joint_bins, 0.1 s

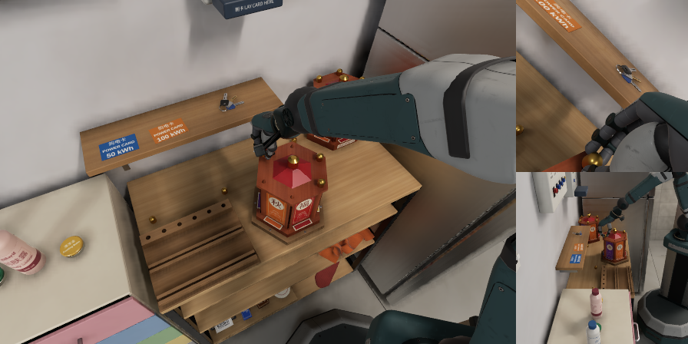R joints 51 13 116 14 0, 401 -398 202, 0 0 -100, 63 -78 0, 10, tips 15 33 124, 24 57 125, 6 57 125. Torso joints 576. Base. Camera 317 54 730, 13 -58 -80, -98 -20 -1

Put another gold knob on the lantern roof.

128 129 128 127 128 0 128 128 128 128 128 128 128 128 128 128 128 128 128
